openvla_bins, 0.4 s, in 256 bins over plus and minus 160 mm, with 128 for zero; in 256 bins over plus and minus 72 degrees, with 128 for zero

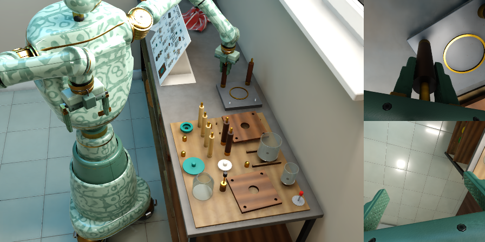R -279 -6 1169, -3 72 70, 79 -41 45, 110. L 214 -250 1954, -3 71 70, 84 40 -37, 25. Base. Camera 1314, 3 -71 -70

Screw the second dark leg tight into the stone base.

128 128 128 128 128 128 255 127 128 128 126 172 171 36 128 128 128
